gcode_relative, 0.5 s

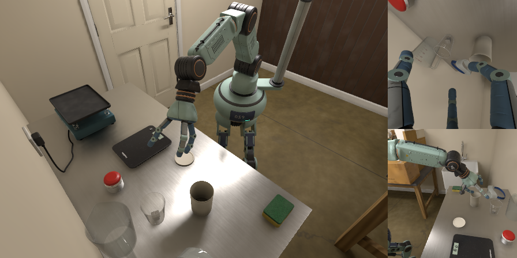R 634 -324 220, 62 -16 -77, 26 97 0, 100, tips 0 -88 145, 37 22 147, -38 22 147. Camera 1100 -250 733, -74 -3 -68, -3 100 -1

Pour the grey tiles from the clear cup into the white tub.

G91 G1 X49.9 Y-13.3 Z-54.5 A-0.6 B-3.8 C-1.4 S99.9
